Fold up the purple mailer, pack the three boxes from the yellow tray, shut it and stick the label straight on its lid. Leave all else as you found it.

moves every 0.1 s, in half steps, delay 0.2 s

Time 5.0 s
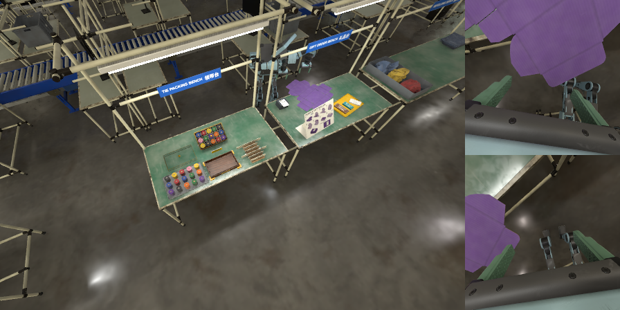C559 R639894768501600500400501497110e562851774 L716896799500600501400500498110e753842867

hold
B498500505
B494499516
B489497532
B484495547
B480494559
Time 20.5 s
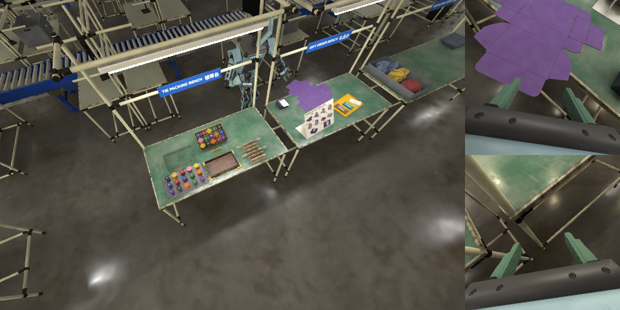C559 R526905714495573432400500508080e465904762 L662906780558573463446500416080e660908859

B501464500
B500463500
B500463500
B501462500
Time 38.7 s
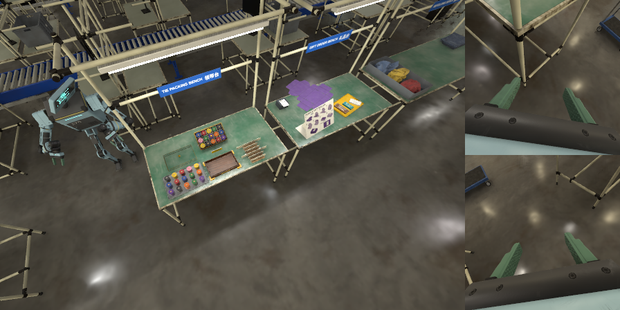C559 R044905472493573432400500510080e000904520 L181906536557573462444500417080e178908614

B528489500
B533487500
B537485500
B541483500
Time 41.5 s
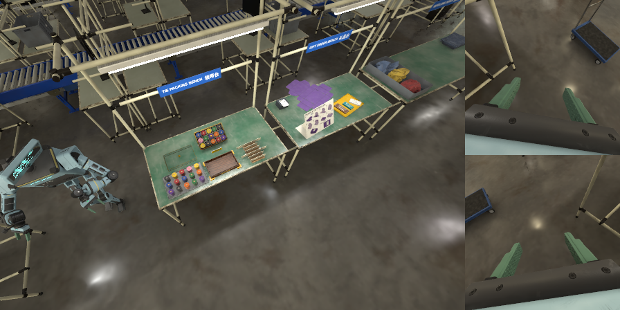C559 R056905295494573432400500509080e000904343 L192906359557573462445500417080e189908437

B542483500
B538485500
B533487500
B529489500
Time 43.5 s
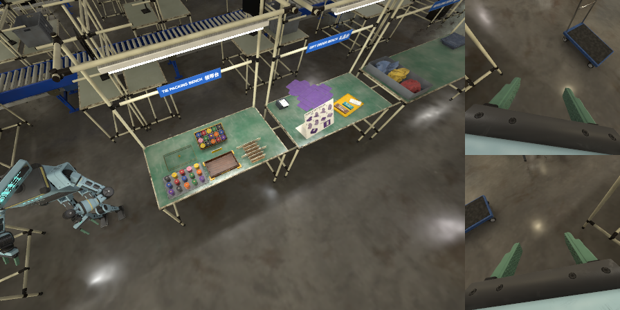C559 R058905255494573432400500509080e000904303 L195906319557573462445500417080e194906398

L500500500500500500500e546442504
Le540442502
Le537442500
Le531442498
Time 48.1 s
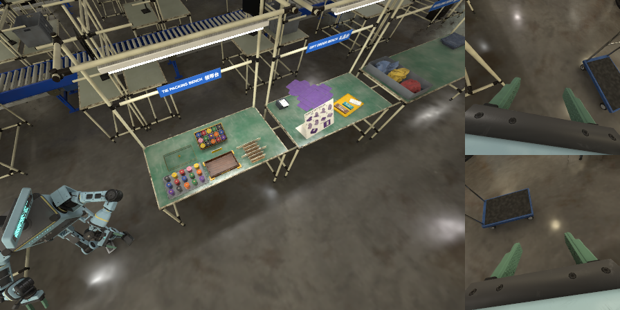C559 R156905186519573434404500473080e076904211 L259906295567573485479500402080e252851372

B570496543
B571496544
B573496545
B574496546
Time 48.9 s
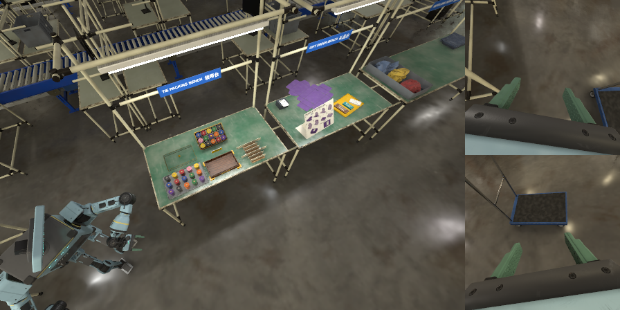C559 R232905161534573441413500450080e153904164 L305906292568573502503500400080e282851366

B578496548
B578496548
B578496548
B578496548
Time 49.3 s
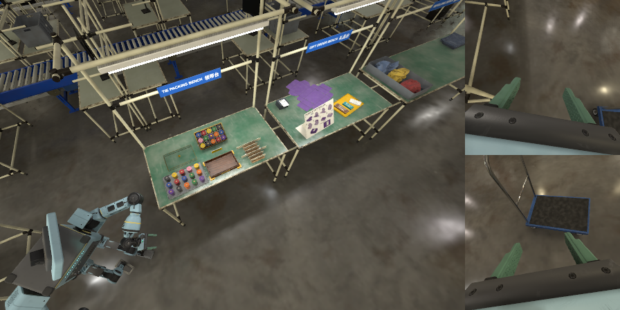C559 R278905156542573446421500438080e199904148 L332906296567573512517500402080e298851365

B577496547
B577496547
B576496546
B575496547
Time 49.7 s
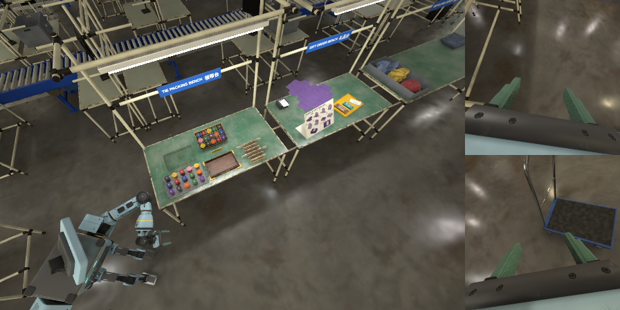C559 R324905157549573453431500428080e248904138 L358906304565573522531500405080e314851367

B575496547
B574496545
B573496544
B571496543
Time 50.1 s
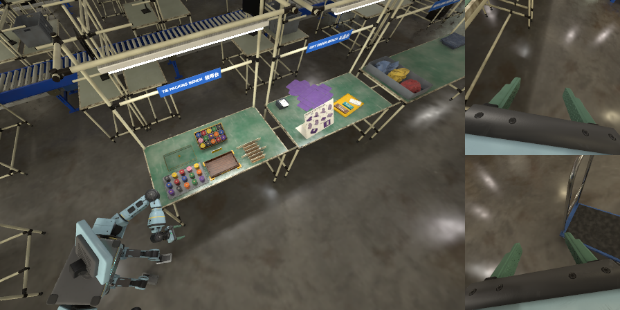C559 R374905166556573461443500418080e296904135 L384906316561573531546500411080e330851371

B569496543
B568496542
B566496541
B564496540
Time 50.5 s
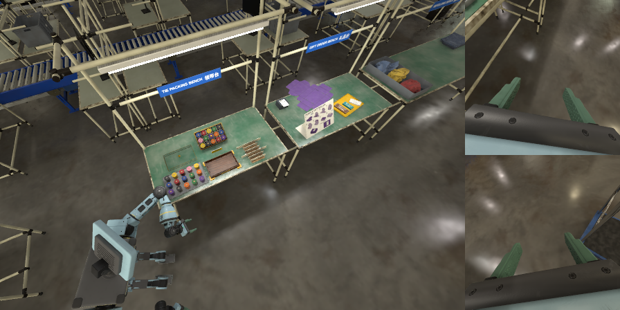C559 R410905177560573468453500412080e341904138 L403906328557573538555500417080e344851377

B563497539
B561497537
B558496536
B556496534
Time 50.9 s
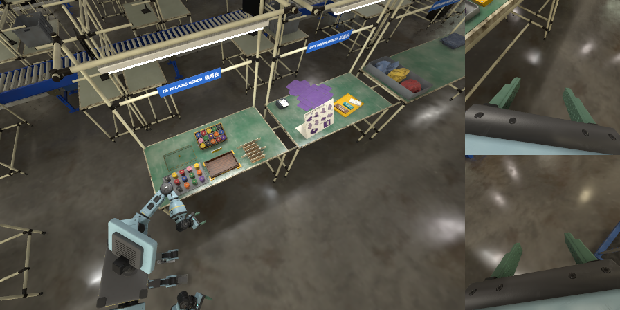C559 R449905196564573476465500406080e382904147 L422906344551573545566500425080e356851384

B553496533
B550497531
B548497530
B546497528
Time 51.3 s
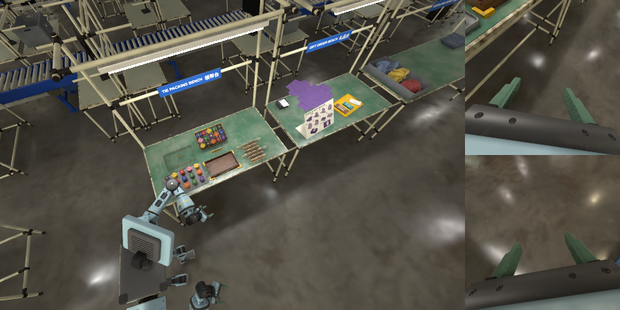C559 R478905213566573483475500403080e416904158 L435906358546573550573500432080e365851391

B543497526
B540497524
B537497523
B533497521
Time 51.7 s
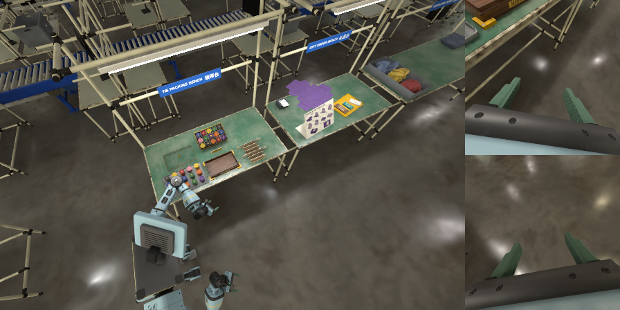C559 R499905230567573488483500401080e443904170 L445906370542573554579500438080e373851398

B530497519
B527498516
B524498514
B520498512
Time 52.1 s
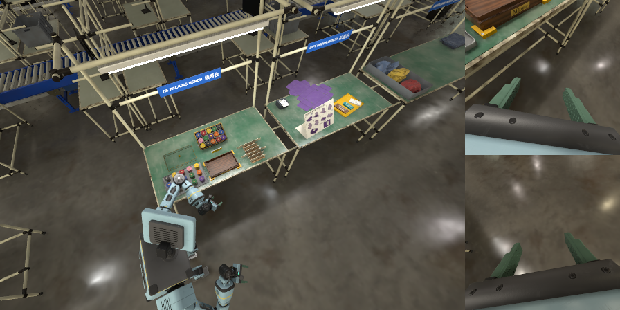C559 R512905241568573492488500401080e462904180 L451906379539573556582500443080e378851403

B517499511
B513499509
B510499506
B507499504
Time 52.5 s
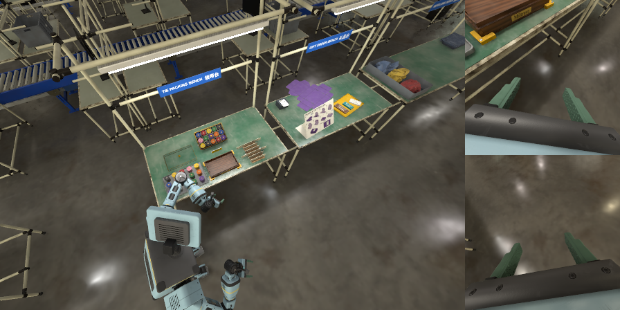C559 R522905251568573495493500400080e474904187 L455906385537573558584500446080e381851407

hold
B502500501
B503500500
B507499500
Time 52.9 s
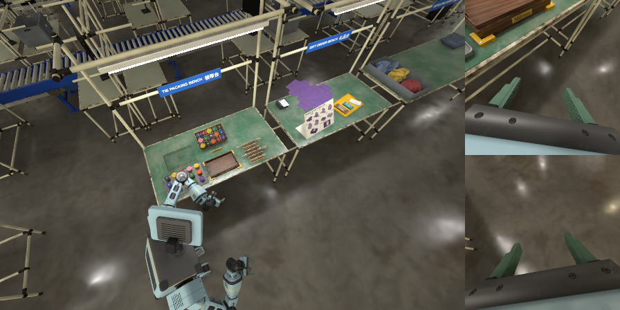C559 R524905253568573496494500400080e478904189 L456906387536573558585500447080e382851408

B511498499
B514498500
B517497500
B521497500
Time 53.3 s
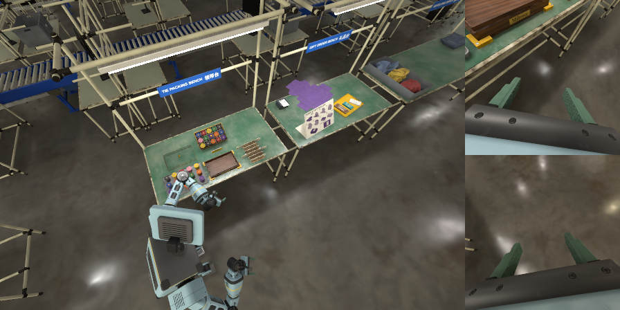C559 R526905254568573496494500400080e480904190 L458906388536573558585500447080e384851409

B524496499
B527495500
B531495500
B534495500
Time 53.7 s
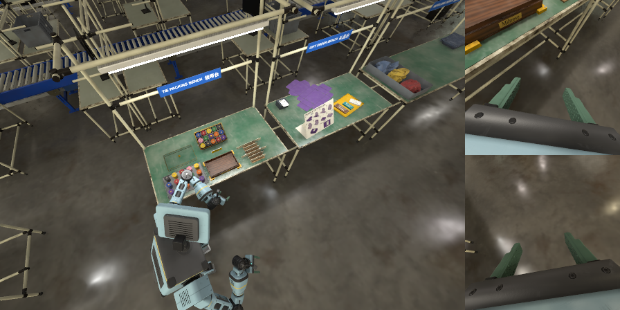C559 R536905257568573495494500400080e488904192 L468906391536573558585500447080e393851411

B536494499
B539494499
B542493500
B545493500
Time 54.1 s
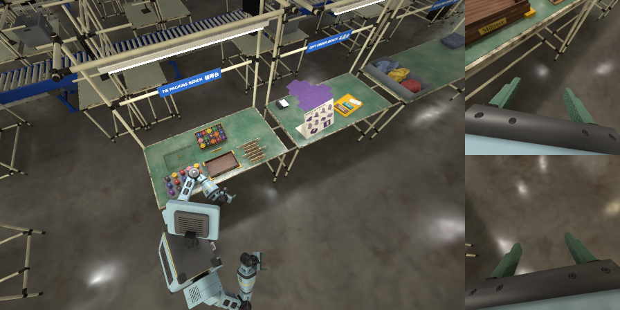C559 R551905261568573495493500400080e502904197 L482906396536573558585500447080e406851416

B548492499
B550492499
B553492500
B555491500
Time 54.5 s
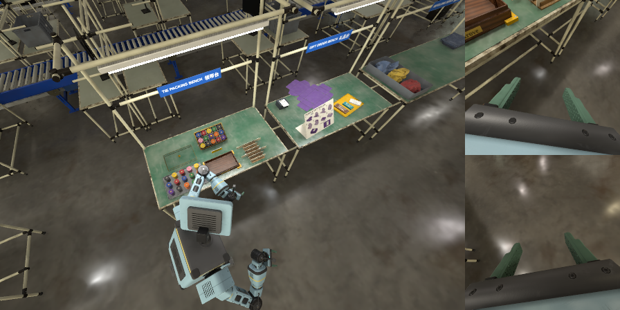C559 R567905266568573495493500400080e520904203 L499906401536573558585500447080e425851422

B558491499
B560490499
B562490499
B564490499
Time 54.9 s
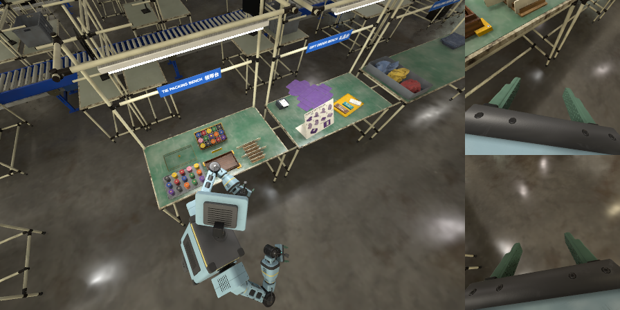C559 R593905274568573495493500400080e543904210 L525906409536573558585500447080e448851429

B566490499
B567489500
B569489500
B570488499
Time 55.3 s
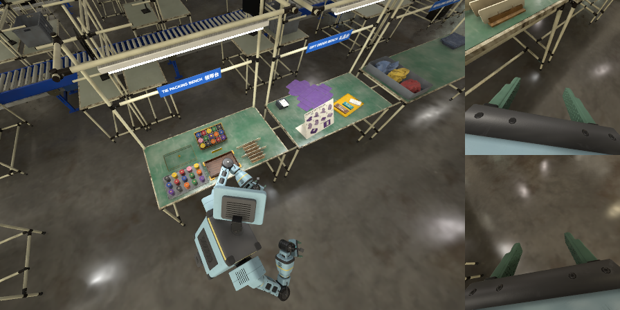C559 R616905282568573495493500400080e569904218 L549906416537573558584500446080e475851438

B572488499
B573488499
B574489499
B575488499
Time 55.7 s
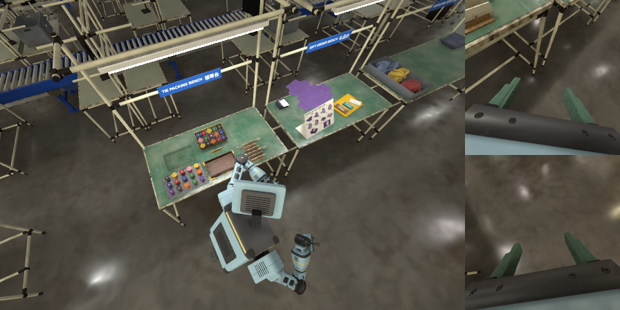C559 R649905292568573495493500400080e598904227 L582906427537573558584500446080e504851447

B575488499
B576488499
B576488500
B577487500
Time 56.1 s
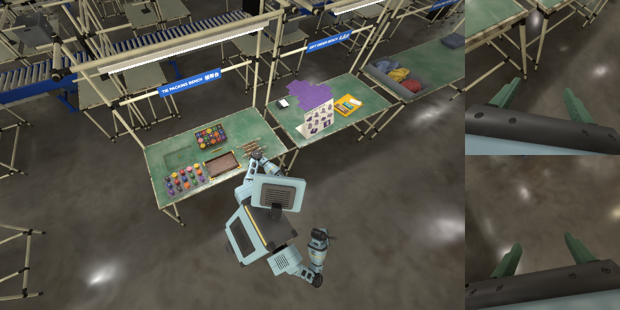C559 R680905301568573495492500400080e629904237 L613906436537573558584500446080e536851457

B576487499
B576488499
B576488499
B577488499
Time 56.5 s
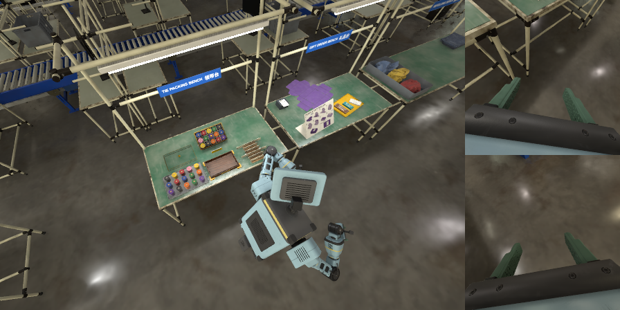C559 R712905311568573495492500400080e661904246 L646906446537573558584500446080e568851467

B576488499
B575488499
B573488499
B573488499
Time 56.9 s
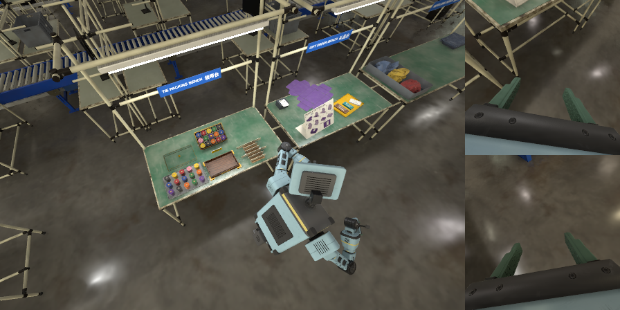C559 R744905321568573494492500400080e692904256 L678906456537573558584500446080e600851477

B573488500
B572489500
B570489499
B568489499
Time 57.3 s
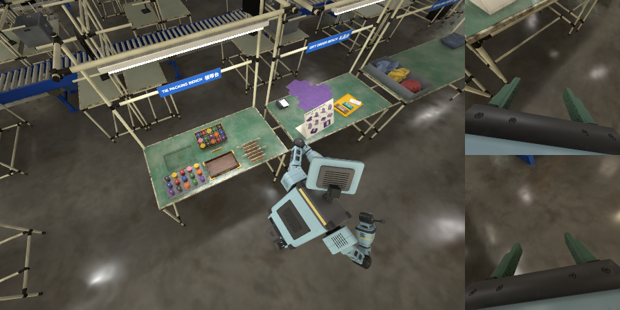C559 R774905329568573494492500400080e723904265 L708906465537573558584500446080e631851486

B567489499
B564490499
B562490499
B561490500
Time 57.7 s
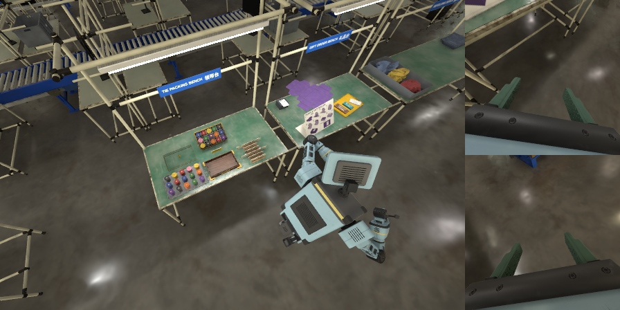C559 R802905338568573494491500400080e751904274 L737906473537573557584500445080e660851495

B559490500
B557491499
B554492499
B551492499
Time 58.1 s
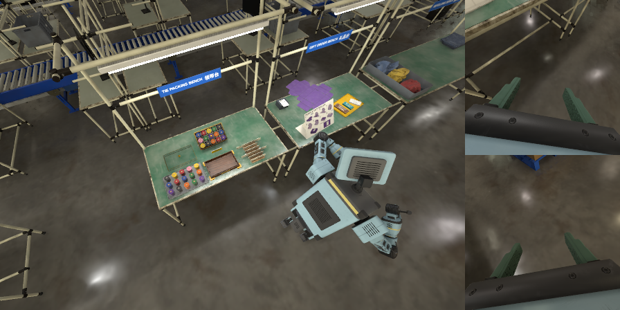C559 R824905344568573494491500400080e776904281 L759906480537573557584500445080e685851502

B548492500
B546492500
B544493500
B541494499
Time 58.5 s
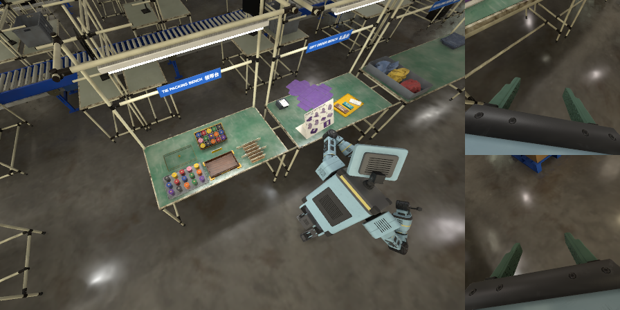C559 R848905351568573494491500400080e798904288 L783906487537573557584500445080e707851509

B537494499
B534494500
B531495500
B528496500
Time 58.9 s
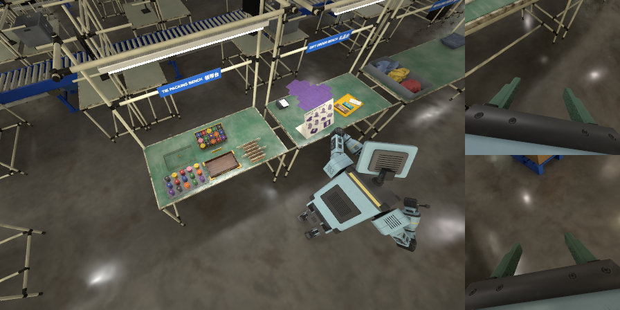C559 R863905356568573494491500400080e815904293 L798906492538573557583500445080e725851514

B525496499
B522496500
B518497500
B515498500
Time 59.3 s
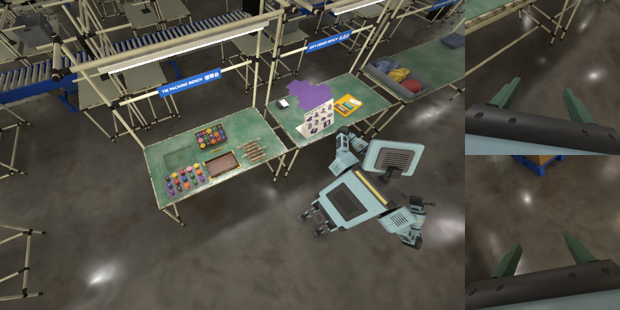C559 R876905359568573494491500400080e827904296 L811906495538573557583500445080e737851518

B512498499
B508499500
B505499500
B502499501
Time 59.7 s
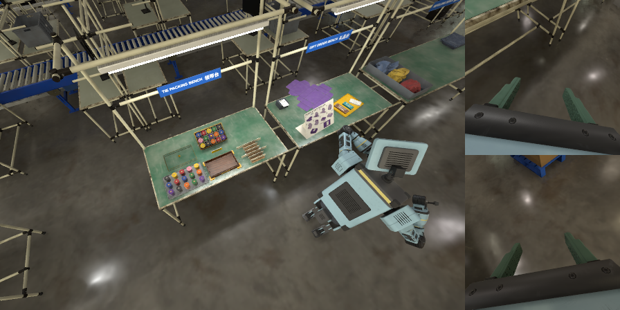C559 R882905361568573494491500400080e833904298 L817906497538573557583500445080e743851519

B502498504
B505496511
B508492518
B512489526
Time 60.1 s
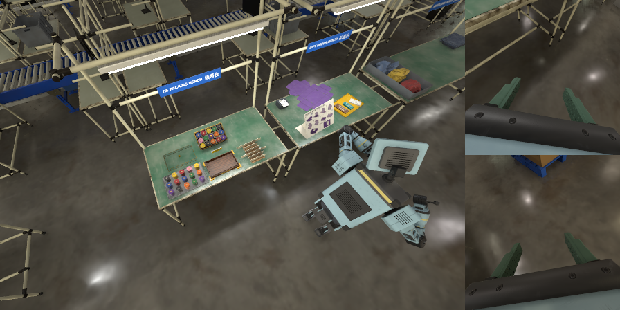C559 R883905362568573494492500400080e835904299 L817906498537573558584500445080e744851520

B515486532
B518484539
B521482544
B524479550
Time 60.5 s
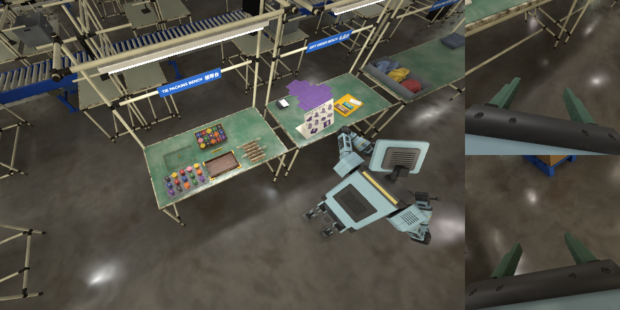C559 R891905372568573500500500400080e847904304 L814906502532573560588500453080e740851518

B527477556
B529475562
B531473566
B533472570
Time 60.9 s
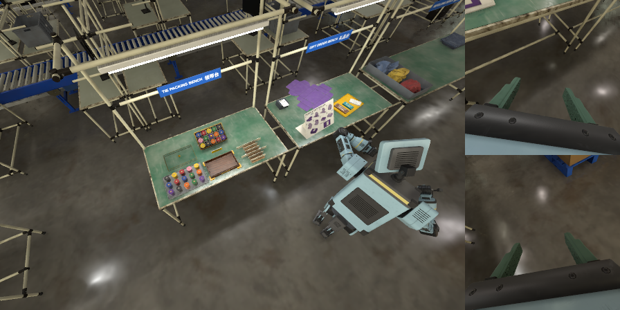C559 R903905392567573510515500401080e869904318 L807906509523573565594500467080e732851514

B535471574
B537469578
B539468581
B540467583
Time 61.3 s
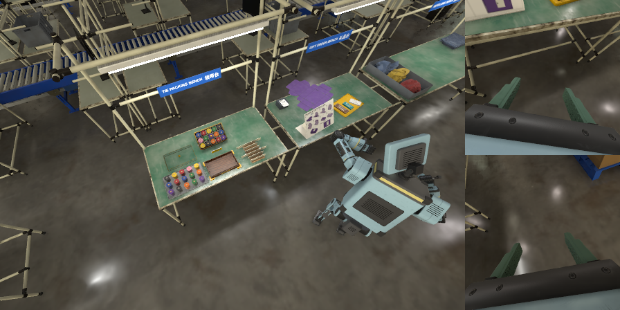C559 R914905423564573524536500407080e896904342 L796906516508573568599500488080e721851505

B541467584
B541467585
B541466585
B540466585
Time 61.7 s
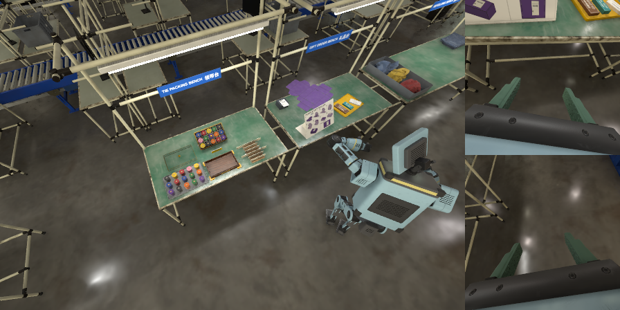C559 R919905456557573538555500417080e921904378 L783906522493573568600500509080e712851493

B541466585
B540467583
B539468581
B538469580
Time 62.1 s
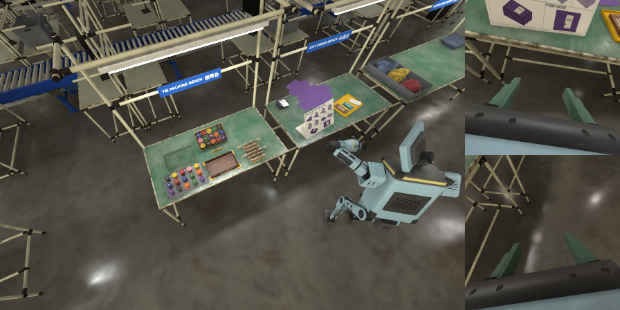C559 R914905500544573552577500436080e937904420 L765906524474573564593500537080e705851478

B537470577
B535471573
B533472569
B530474564
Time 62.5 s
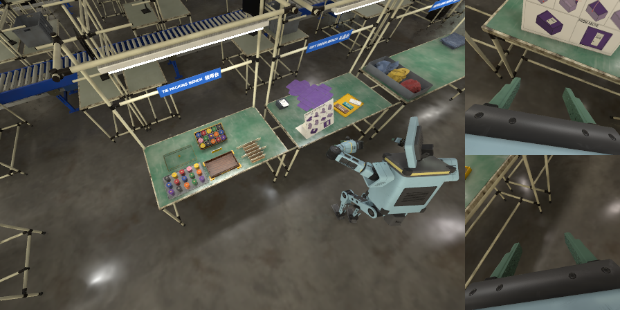C559 R900905534530573561590500455080e941904461 L750906522460573556582500558080e702851464

B528476559
B525478555
B522480549
B520482542
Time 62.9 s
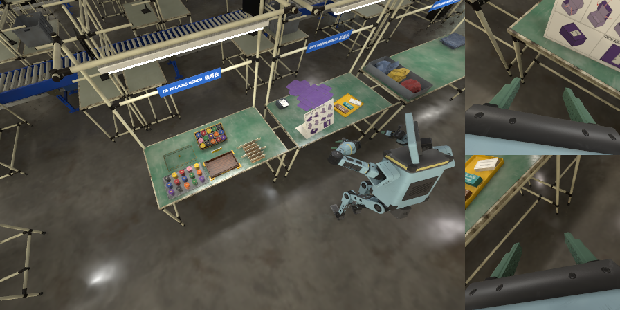C559 R884905558518573566596500473080e938904496 L739906518450573547569500572080e703851451

B517485535
B513488529
B510491523
B507493516
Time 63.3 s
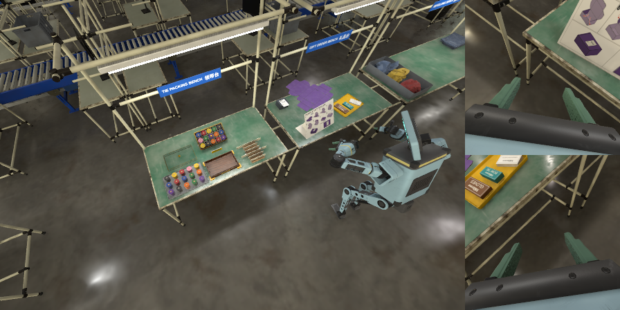C559 R873905570511573567599500484080e932904518 L733906515446573542561500579080e705851443

B504496509
hold
hold
hold
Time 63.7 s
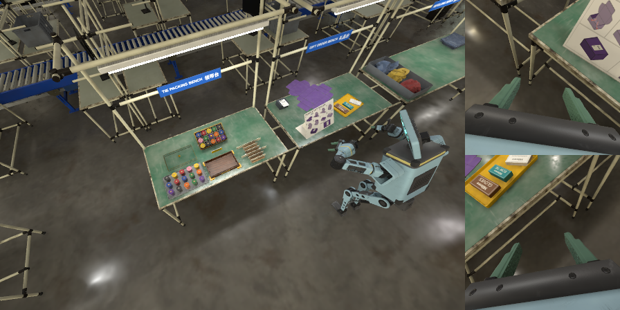C559 R867905576507573568599500489080e929904526 L730906513443573539557500582080e706851440

hold
hold
hold
B507499500
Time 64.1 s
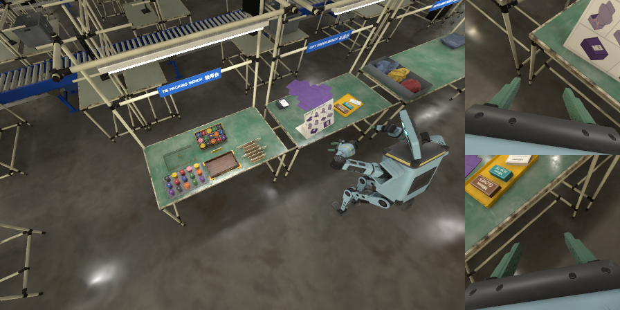C559 R867905575507573568599500489080e929904526 L730906513443573539557500582080e706851440

B519498501
B534496502
B547494502
B556492502
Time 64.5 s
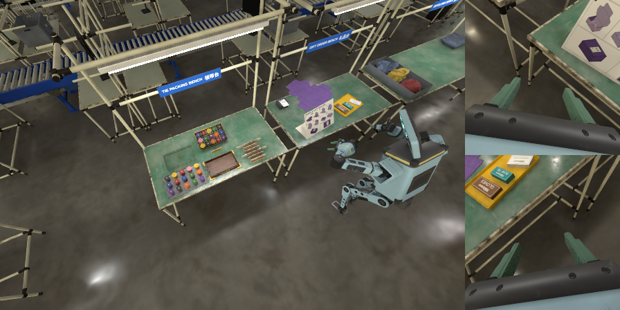C559 R865905579507573568599500489080e928904529 L728905517443573539557500582080e705851443

B559492503
B558493503
B553493502
B544494502
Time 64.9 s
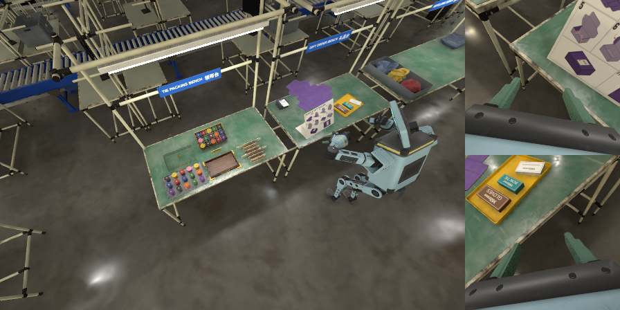C559 R858905600507573568599500490080e920904551 L721906537443573538556500583080e698851464

B532496502
B517498501
hold
B500500500
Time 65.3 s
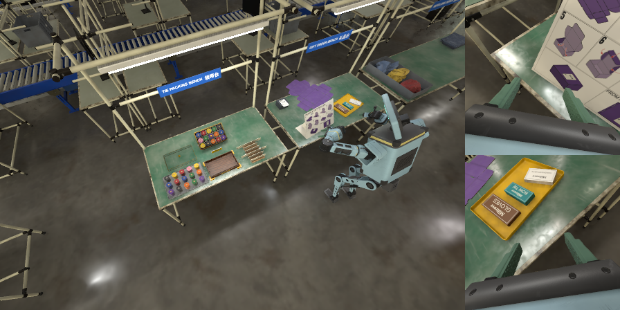C559 R850906621507574567600500491080e913904571 L714906556443573537555501583080e692851481

hold
B503500500
B505499500
B506499500
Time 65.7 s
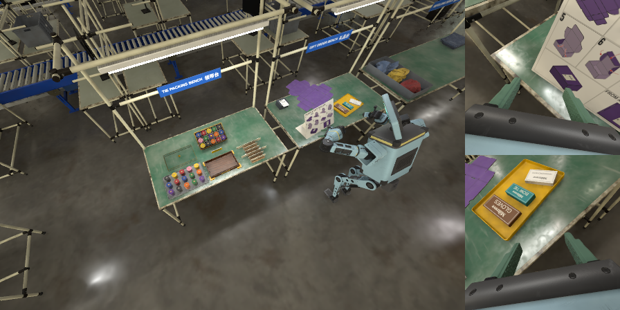C559 R851905620506573568600500491080e913904572 L714906556443573538555500583080e691851483

B506499500
B507499500
B508499500
B509499501
